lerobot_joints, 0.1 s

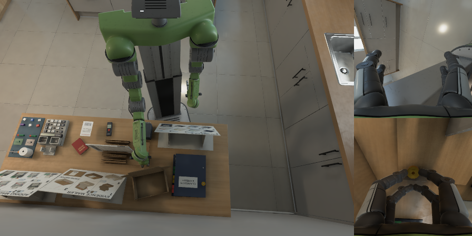R joints 7 -6 27 66 34 -107 -144, 461 -247 804, 0 0 -100, -99 16 0, 19, tips 18 -17 146, 18 19 146, -18 6 142, -18 -5 142. L joints -13 -36 12 62 40 -113 -137, -102 225 698, -81 13 -57, 57 -2 -82, 126, tips 19 74 147, 18 -74 146, -18 -74 147, -18 74 147. Torso joints 825. Base. Camera 719 -75 2199, -36 8 -93, 22 98 0
{"right_j1.pos": 7.4, "right_j2.pos": -5.7, "right_j3.pos": 27.4, "right_j4.pos": 66.5, "right_j5.pos": 33.8, "right_j6.pos": -106.6, "right_j7.pos": -144.5, "right_grip.pos": 15, "right_thumb_x.pos": 18.3, "right_thumb_y.pos": -16.9, "right_thumb_z.pos": 146.1, "right_index_x.pos": 18.4, "right_index_y.pos": 18.5, "right_index_z.pos": 145.9, "right_middle_x.pos": -18.4, "right_middle_y.pos": 6.1, "right_middle_z.pos": 142.2, "right_ring_x.pos": -18.4, "right_ring_y.pos": -5.4, "right_ring_z.pos": 141.9, "left_j1.pos": -13.1, "left_j2.pos": -35.8, "left_j3.pos": 11.5, "left_j4.pos": 61.5, "left_j5.pos": 40.3, "left_j6.pos": -112.7, "left_j7.pos": -136.8, "left_grip.pos": 100, "left_thumb_x.pos": 18.5, "left_thumb_y.pos": 74.4, "left_thumb_z.pos": 146.9, "left_index_x.pos": 18.4, "left_index_y.pos": -74.3, "left_index_z.pos": 146.2, "left_middle_x.pos": -18.4, "left_middle_y.pos": -74.0, "left_middle_z.pos": 147.0, "left_ring_x.pos": -18.4, "left_ring_y.pos": 73.9, "left_ring_z.pos": 146.8, "t1.pos": 825.3, "forward.pos": 0.0, "left.pos": 0.0, "turn_left.pos": 0.0}

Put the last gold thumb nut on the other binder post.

{"right_j1.pos": 7.4, "right_j2.pos": -6.9, "right_j3.pos": 29.3, "right_j4.pos": 67.8, "right_j5.pos": 35.2, "right_j6.pos": -109.4, "right_j7.pos": -143.1, "right_grip.pos": 4, "right_thumb_x.pos": 18.3, "right_thumb_y.pos": -3.4, "right_thumb_z.pos": 140.6, "right_index_x.pos": 18.4, "right_index_y.pos": -2.0, "right_index_z.pos": 137.4, "right_middle_x.pos": -18.4, "right_middle_y.pos": -1.4, "right_middle_z.pos": 138.7, "right_ring_x.pos": -18.4, "right_ring_y.pos": 2.1, "right_ring_z.pos": 138.4, "left_j1.pos": -13.1, "left_j2.pos": -35.8, "left_j3.pos": 11.5, "left_j4.pos": 61.5, "left_j5.pos": 40.2, "left_j6.pos": -112.6, "left_j7.pos": -136.8, "left_grip.pos": 100, "left_thumb_x.pos": 18.5, "left_thumb_y.pos": 74.2, "left_thumb_z.pos": 146.9, "left_index_x.pos": 18.4, "left_index_y.pos": -74.3, "left_index_z.pos": 146.2, "left_middle_x.pos": -18.4, "left_middle_y.pos": -73.9, "left_middle_z.pos": 147.0, "left_ring_x.pos": -18.4, "left_ring_y.pos": 73.8, "left_ring_z.pos": 146.9, "t1.pos": 825.3, "forward.pos": 0.0, "left.pos": -0.1, "turn_left.pos": 0.0}
